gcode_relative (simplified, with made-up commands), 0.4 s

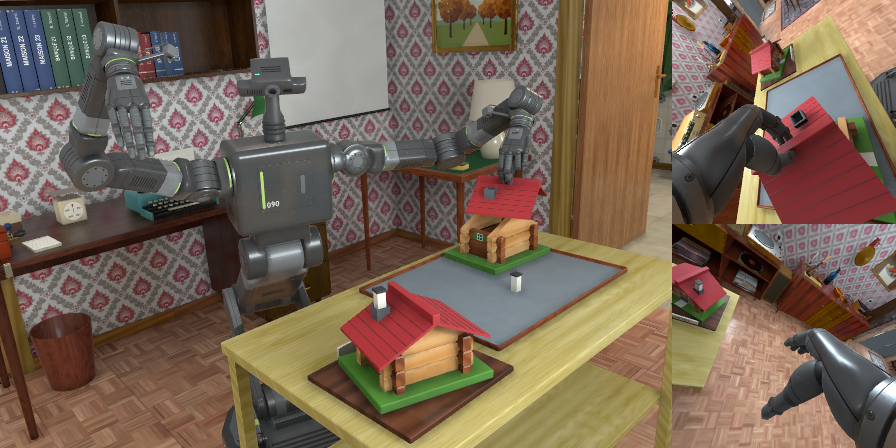R 432 -373 1268, 0 0 -100, 100 0 0, 96, tips 15 -12 123, 21 106 124, 4 106 125, -13 107 122, -28 104 102. L 343 562 1043, 0 0 -100, -60 80 0, 11, tips 16 -33 124, 24 -59 125, 7 -58 126, -11 -42 56, -22 -41 51. Base. Camera 1613 -444 1445, -89 34 -31, 38 92 -7

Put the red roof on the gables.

T2 G91 G1 X-17.2 Y-5.0 Z-20.1 A0.1 B0.2 C-15.9 S0.0
